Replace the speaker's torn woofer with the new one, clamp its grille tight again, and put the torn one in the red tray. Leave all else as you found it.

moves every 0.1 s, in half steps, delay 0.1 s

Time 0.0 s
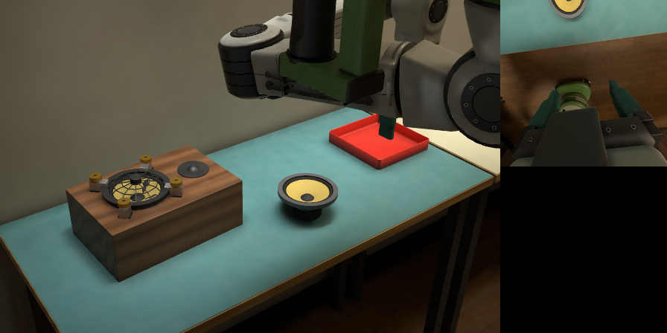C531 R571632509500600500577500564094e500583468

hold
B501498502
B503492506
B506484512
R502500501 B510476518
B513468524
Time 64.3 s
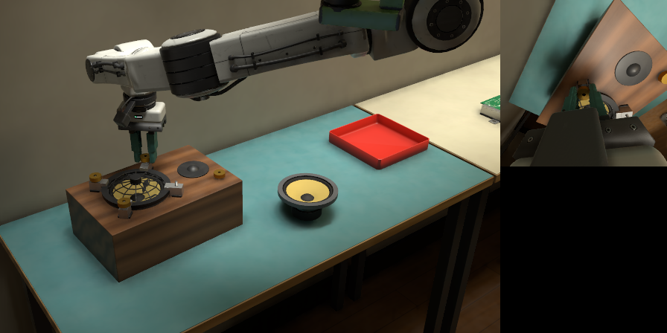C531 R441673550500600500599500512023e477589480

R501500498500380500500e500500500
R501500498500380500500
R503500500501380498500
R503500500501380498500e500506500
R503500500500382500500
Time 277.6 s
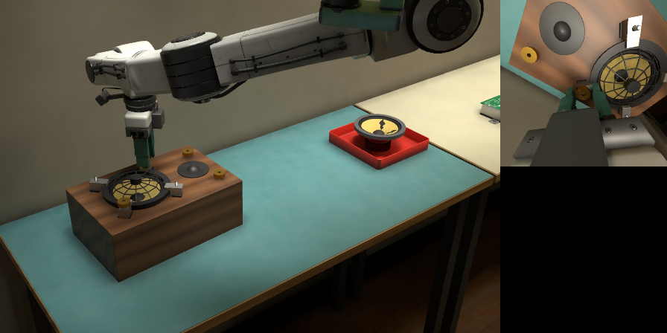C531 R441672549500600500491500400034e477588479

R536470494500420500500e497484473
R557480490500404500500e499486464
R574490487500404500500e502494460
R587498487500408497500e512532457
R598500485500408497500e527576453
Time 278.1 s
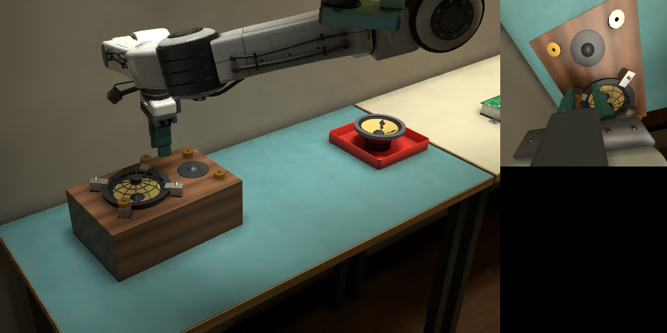C531 R455666547499600500560501420034e478588469

R599500483500404500500e532580456
R592506486500400500500
R584518487498398499500
R563530489498394499500
R538538493498390499500e530558492
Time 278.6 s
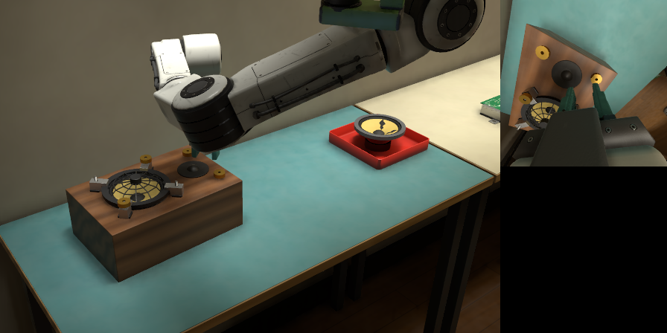C531 R478669543500600500600500497034e486606461

R517530497500418500500
R506514499500464500500
hold
hold
R500510500
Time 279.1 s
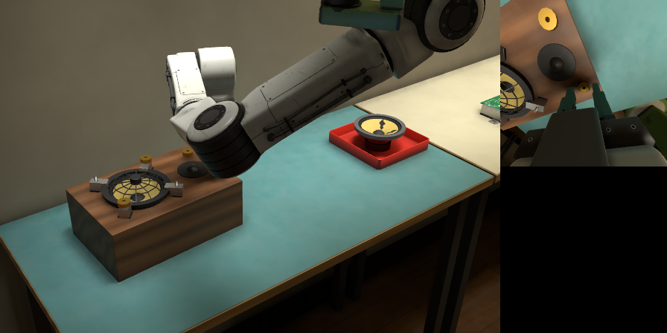C531 R482674543500600500591500542034e489612460

R502520501500504500500
R502526501
R500524500500502500482
R500516500500504500500
R500506500500506500500
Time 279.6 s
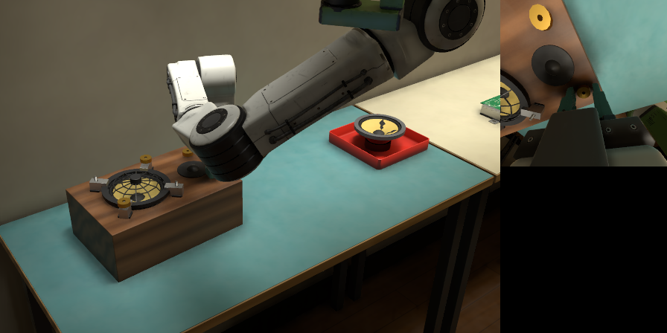C531 R482679543500600500592500540034e490614461

R502500501500506500500
hold
hold
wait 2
R501500498500500500490
hold
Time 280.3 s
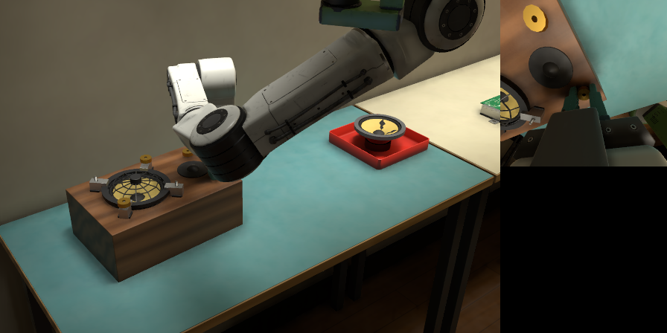C531 R482680543500600500593500537023e490614461

hold
hold
R500480500
R500462500500492500500
R498458499500454500500e498496496
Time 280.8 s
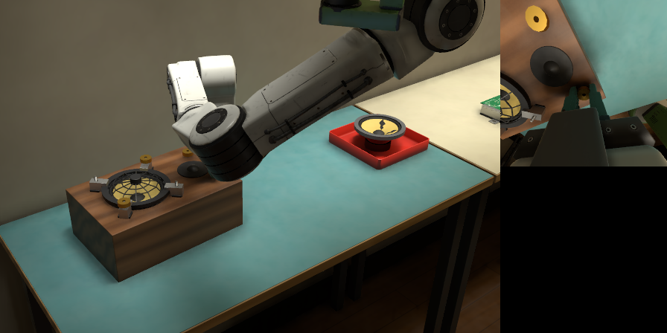C531 R482676543500600500592500539023e490613460

R495464496500414500500e508512496
R489464492500394500500e515522496
R479464485500390500500e518524493
R469470475500390500500e518522489
R460480466500390500500e511508481
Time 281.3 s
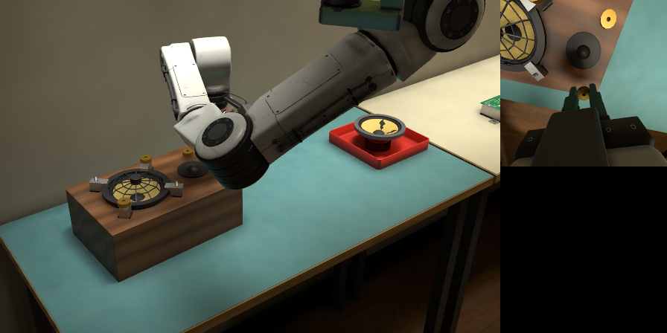C531 R478667539500600500526500597023e493618458

R456488465500390500500e507500478
R454496464500390500500e508502479
R454502464500390500500e507500480
R453504463500390500500e510506483
R458508467500390500500e519520491
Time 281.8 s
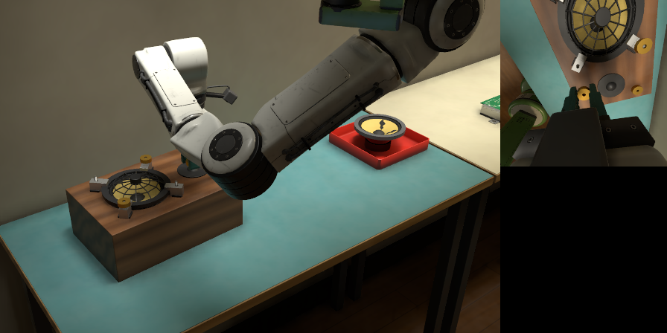C531 R465666530500600500431500573023e495618453

R467514474500390500500e524532500
R480518483500390500500e527538510
R489518492499398502500e527538514
R495512496499436502500e517524510
R500504500500476500500
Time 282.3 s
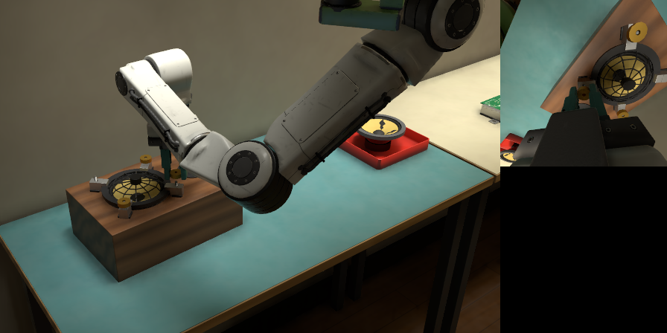C531 R460670526500600500400500493023e502627455

R500498500500496500500
hold
R500500500
R501502498
R501506498
R500510500
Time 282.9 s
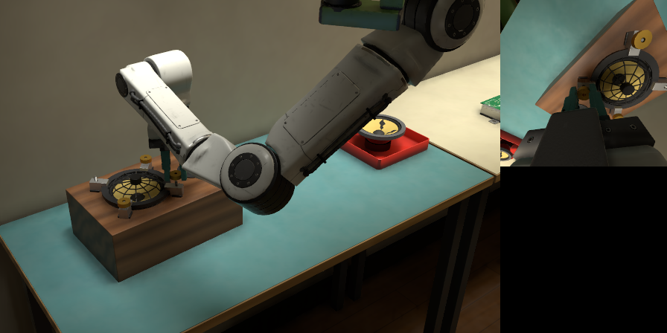C531 R460670525500600500400500491023e502627455

R500512500
R500512500
R502510501500508500500
R502506501500548500500
R502502501500594500500e479468482
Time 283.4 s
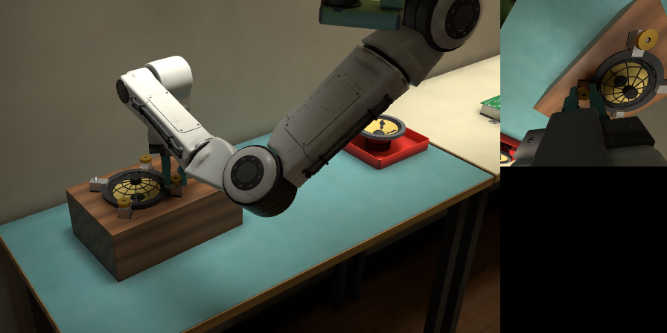C531 R460673525500600500400500498023e502627455

R500502500500616500500
R502502501500620500500e474458481
R502502501500620500500
R502502501500620500500
R503502500500620500500e477462488
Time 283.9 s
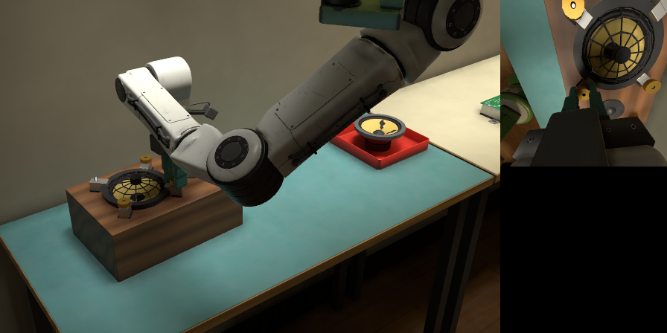C531 R460673525500600500449500586023e495617451

R503502500500620500500
R503502500500620500500
R503502500500620500500e482462494
R503502500500622500500
R503502500500622500500
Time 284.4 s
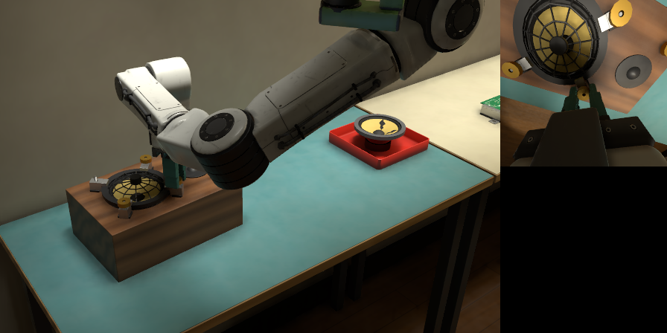C531 R460673526500600500553500585023e490606449

R503502500500620500500e484466498
R503502500500620500500
R501502498500620500500
R501502498500620500500e486470502
R501502498499620502500
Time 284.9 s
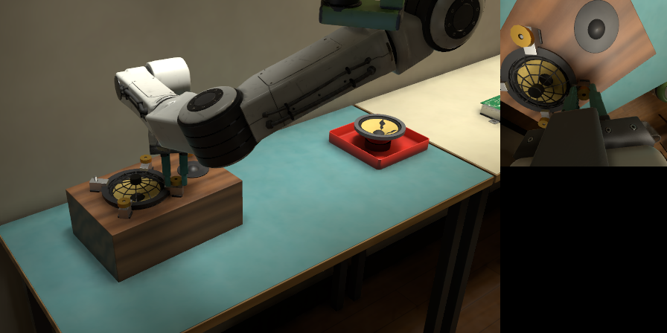C531 R460673526500600501600500490023e486598449

R501502498499620502500
R501502498500622500500
R501502498500622500500e489472505
R500502500499620502500
R500502500499620502500
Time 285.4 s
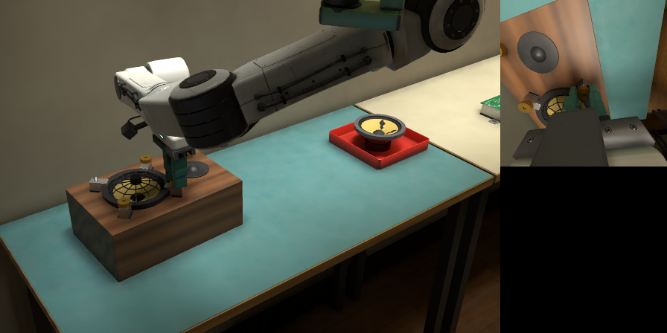C531 R460673526500600500536500407023e483591450

R500502500502620501500e493480502
R500502500502612501500
R500500500500572500500
R500500500500528500500
hold
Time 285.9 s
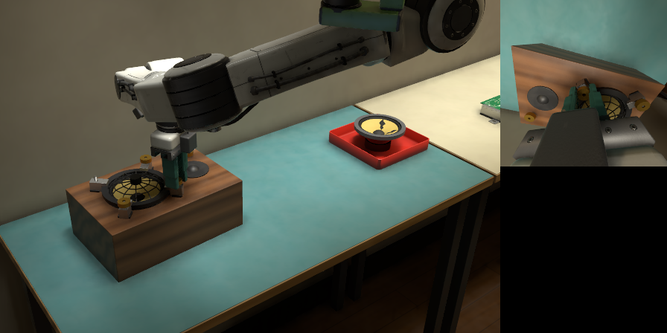C531 R460673525500600500452500412023e482588450

hold
R499502502500504500510
R499502502500508500509
hold
R500500500502494501500
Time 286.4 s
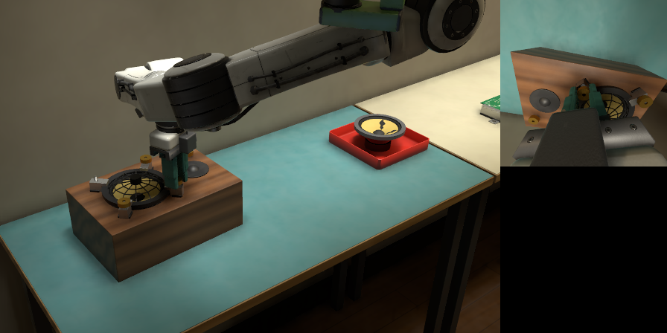C531 R460673525500600500449500414023e482588451

R500500500502452501500
R500500500500410500500e504512498
R499500502498390499500
R502500501498386499500
R502500501500384500500e508520496
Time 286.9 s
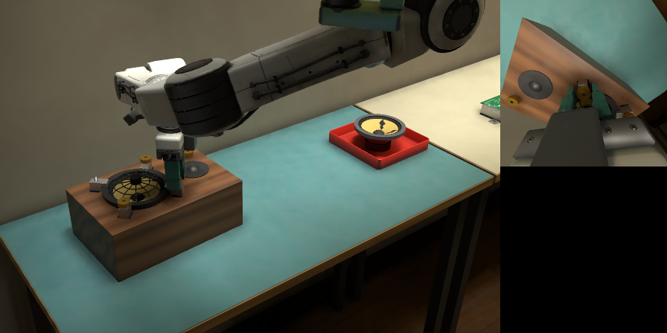C531 R460674526500600500511500401032e483592450

R500498500500384500500
R500498500500384500500
R501500498500384500500e510524497
R500500500500384500500
R500498500498384499500
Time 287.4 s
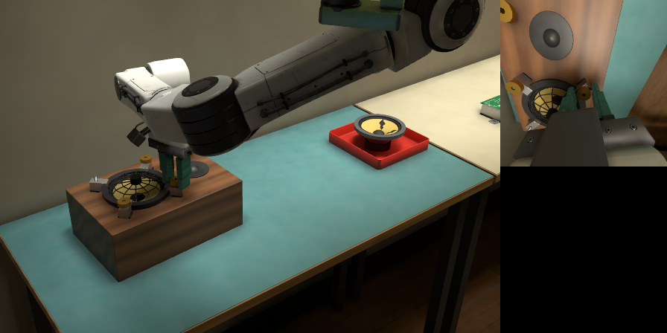C531 R460674526500600501592500461032e486598449

R500498500498384499500e510524500
R500500500500384500500
R500500500500384500500e513528499
R502500501500386500500
R500500500500386500500e513528502
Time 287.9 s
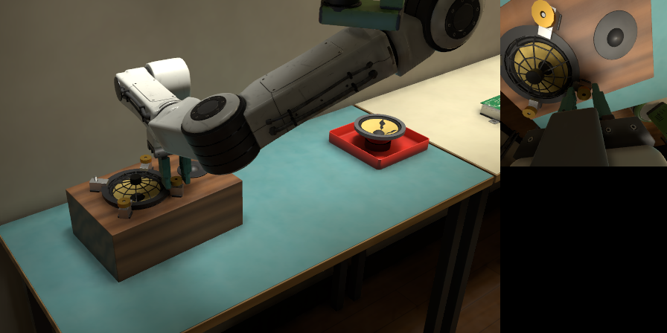C531 R460674526500600501578499562032e489605449

R501500498500384500500
R500498500498384499500
R502498501498384499500e517534507
R500500500500384500500
R500500500500384500500e520534507
